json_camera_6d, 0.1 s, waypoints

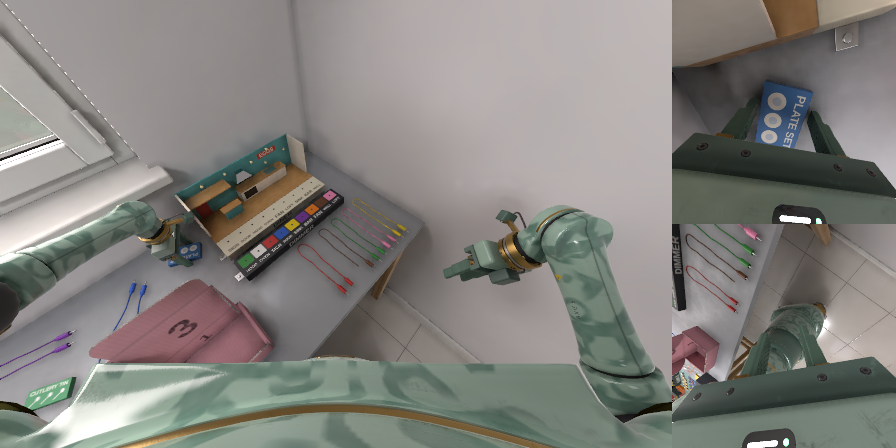R 278 115 512, -38 48 79, 92 20 32, 40. L -476 92 719, 7 52 85, 34 79 -51, 70. Base. Head 0 54. Camera 653, 0 -58 -81
{"right": {"position": [0.278, 0.115, 0.512], "rotation": [0.007, -0.854, 0.521, 0.924, 0.205, 0.323], "gripper": 0.040}, "left": {"position": [-0.476, 0.092, 0.719], "rotation": [0.937, -0.327, 0.126, 0.344, 0.791, -0.505], "gripper": 0.070}, "base": [0.000, 0.000, 0.000], "head": [0.001, 0.950]}

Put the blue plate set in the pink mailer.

{"right": {"position": [0.278, 0.114, 0.513], "rotation": [0.011, -0.857, 0.515, 0.928, 0.200, 0.314], "gripper": 0.040}, "left": {"position": [-0.476, 0.092, 0.723], "rotation": [0.937, -0.327, 0.122, 0.343, 0.800, -0.492], "gripper": 0.066}, "base": [0.000, 0.000, -0.002], "head": [0.003, 0.949]}
